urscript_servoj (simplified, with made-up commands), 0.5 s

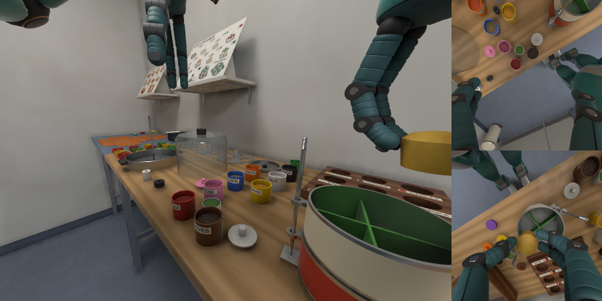R joints 108 30 -69 95 104 -99 25, 370 38 211, -3 -7 -100, 43 90 -7, 31, tips 0 -25 145, 12 22 146, -12 24 146. L joints 81 96 -37 127 -58 107 -66, 290 307 286, -1 1 -100, -57 -82 0, 126, tips 0 82 142, 12 -81 143, -12 -81 142. Torso joints 482. Base. Head 46 14. Camera 173 67 228, 68 70 -25, 72 -70 0
right: servoj([1.8853, 0.5153, -1.2024, 1.6571, 1.8237, -1.7220, 0.4385])
right: rq_move(193)
right: set_thumb([0.000, -0.025, 0.145])
right: set_index([0.012, 0.022, 0.146])
right: set_middle([-0.012, 0.024, 0.146])
left: servoj([1.4143, 1.6710, -0.6410, 2.2119, -1.0182, 1.8724, -1.1456])
left: rq_move(0)
left: set_thumb([0.000, 0.082, 0.142])
left: set_index([0.012, -0.081, 0.143])
left: set_middle([-0.012, -0.081, 0.142])
set_torso([0.482])
set_base([0.000, 0.000, 0.0000])
set_head([0.8004, 0.2488])

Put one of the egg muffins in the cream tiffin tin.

right: servoj([1.8036, 0.4784, -1.2622, 1.5312, 1.7136, -1.6678, 0.2996])
right: rq_move(201)
right: set_thumb([0.000, -0.023, 0.144])
right: set_middle([-0.012, 0.021, 0.146])
left: set_thumb([0.000, 0.083, 0.142])
left: set_middle([-0.012, -0.081, 0.143])
set_head([0.7984, 0.2492])
